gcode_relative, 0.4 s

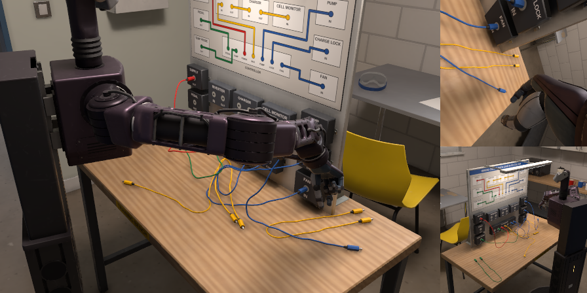R 545 -294 967, -11 -46 -88, 88 37 -30, 15, tips 13 20 104, 13 59 105, 5 36 62, -9 34 56, -18 33 50. Base. Camera -34 -1010 1568, 34 83 -45, 93 -38 0

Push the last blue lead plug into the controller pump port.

G91 G1 X7.8 Y-11.3 Z-24.9 A-9.1 B-6.5 C22.1 S15.3
